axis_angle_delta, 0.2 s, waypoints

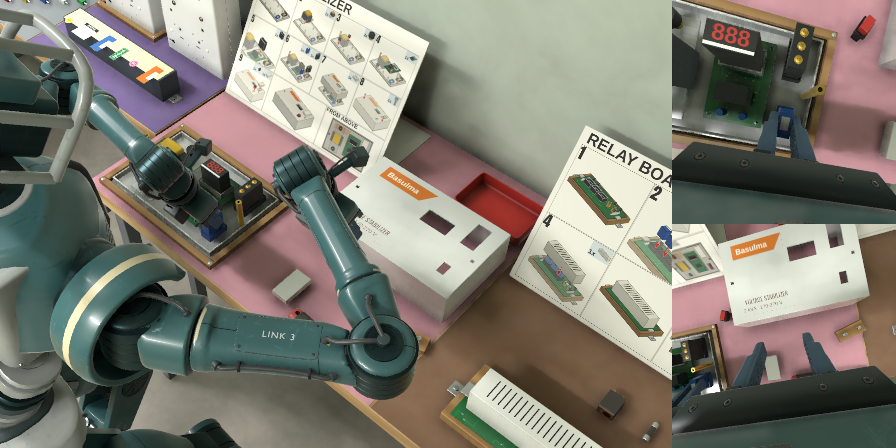R 446 -221 173, 42 0 -91, 1 -100 0, 51. L 379 39 46, 40 0 -92, -1 -100 0, 17. Base. Camera -221 -814 1214, 48 44 -76, 67 -74 0

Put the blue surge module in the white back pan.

right position: 0.0 0.0 0.0
left position: 0.1 0.0 -1.0; rotation: -0.19 0.98 0.02 0.2; gripper: 0.0
